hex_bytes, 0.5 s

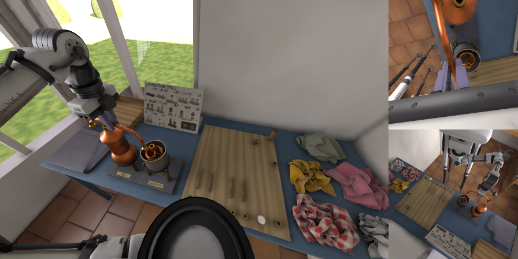R -271 308 306, 0 100 0, 27 0 96, 11. Base. Camera 702, 0 74 68, 100 0 0

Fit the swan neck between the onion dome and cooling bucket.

7FF98B929800800800FF9800800800
